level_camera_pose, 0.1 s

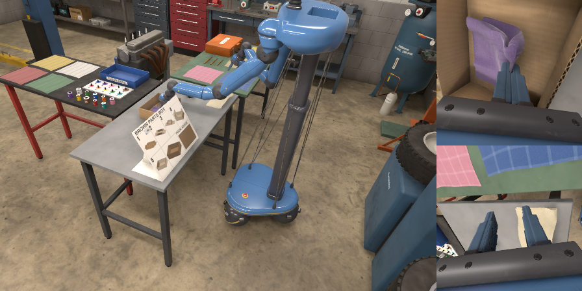R 158 931 2089, -38 91 17, 83 42 -37, 41. L -320 1049 1665, -38 91 17, 83 42 -37, 3. Base. Camera 1093, 4 62 78, 100 -6 0
R540733772462591517583542463041 L420762666462591517583542463003 B500500500

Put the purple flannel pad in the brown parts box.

L420763666462591517583542463000
